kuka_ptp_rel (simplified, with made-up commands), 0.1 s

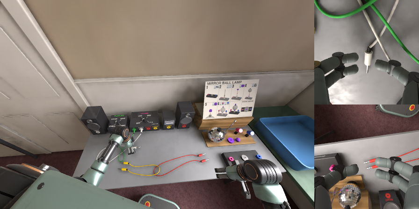R joints -15 24 132 25 -103 -88, 355 -281 176, 17 4 -98, -25 97 0, 26, tips 0 -22 129, 12 21 130, -12 21 130. L joints -4 14 94 22 -87 -154, 410 286 27, 6 -14 -99, 91 42 0, 27, tips 0 22 130, 12 -21 131, -12 -21 131. Torso joints 810. Base. Camera 131 21 815, 69 19 -70, 26 -96 0

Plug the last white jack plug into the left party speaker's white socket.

R: PTP_REL {A1 -0.03, A2 0.05, A3 0.02, A4 0.04, A5 0.03, A6 0.04}
R: GRIP(26.2)
L: PTP_REL {A1 0.07, A2 -0.33, A3 -0.99, A4 -0.30, A5 0.85, A6 -0.36}
L: GRIP(27.0)
